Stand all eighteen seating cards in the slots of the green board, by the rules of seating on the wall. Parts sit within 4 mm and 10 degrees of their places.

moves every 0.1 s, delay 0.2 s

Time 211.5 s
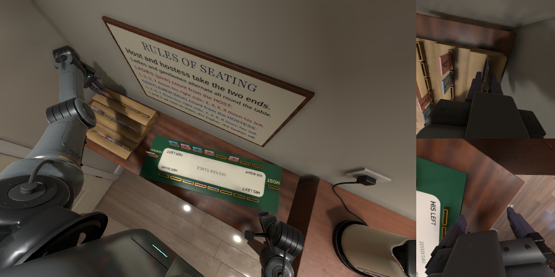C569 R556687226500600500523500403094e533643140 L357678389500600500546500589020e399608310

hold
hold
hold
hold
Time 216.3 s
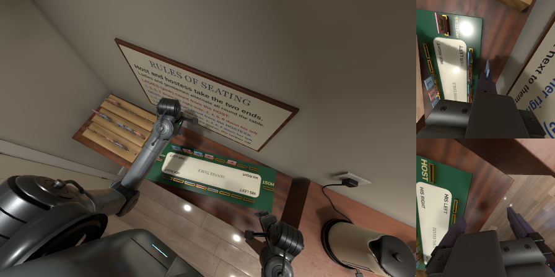C568 R553690228500600500523500403094e530646142 L468685329500600500532500595002e422653255

L548502475
L548502475500499499500
L547502475500498500500
L547503475500498500500
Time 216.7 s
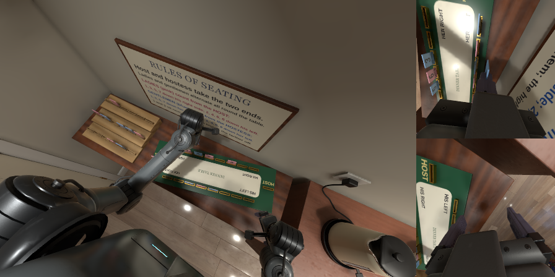C568 R553690228500600500524500403094e530646142 L489686318500600501529499596002e427653258

L545508476500498499500
L541514478
L530524484499499500500
L517532491
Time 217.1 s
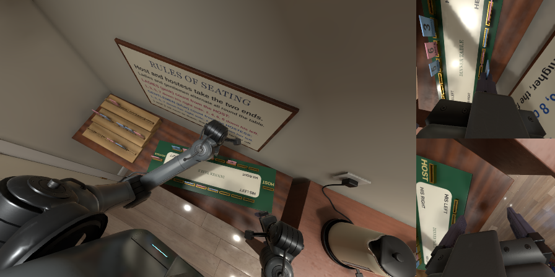C568 R553690228500600500524500403094e530646142 L509689307500600501526499596002e436653261

L507529496
L501521499
L500510500
hold
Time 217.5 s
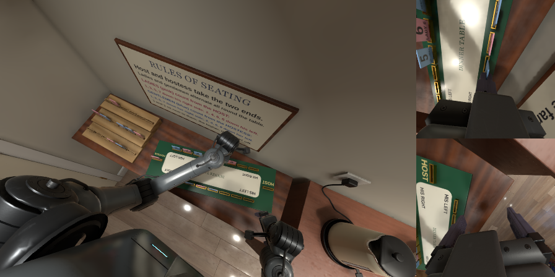C568 R553690228500600500524500403094e530646142 L516701303500600500526500597002e440653257

hold
hold
hold
L500502501
L500505501
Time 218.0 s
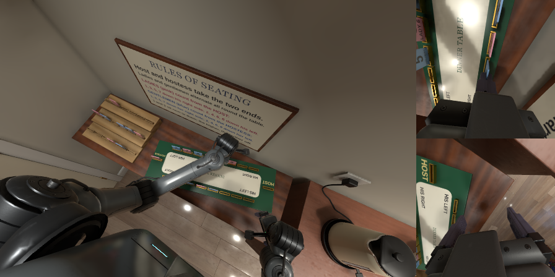C568 R553690228500600500523500403094e530646142 L516702303500600500526500597002e440653257

L500506500
L500505500
L500505500
L500505500
